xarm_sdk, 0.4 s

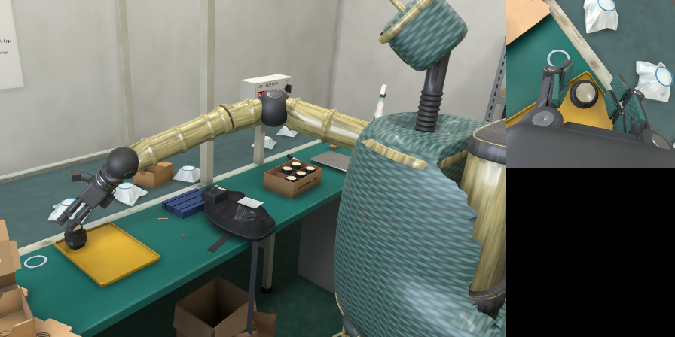R 761 525 859, 46 49 -74, 73 -68 0, 62. Base. Camera -347 876 1462, 67 -63 -38, -67 -74 4
arm.set_servo_cartesian([760.5, 525.3, 859.2, 179.8, -42.6, 47.0])
arm.set_gripper_position(473)
base.move(0.0, 0.0, 0.0)

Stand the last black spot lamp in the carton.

arm.set_servo_cartesian([759.7, 525.0, 846.7, 179.8, -42.7, 47.0])
base.move(-0.1, 0.1, 0.0)
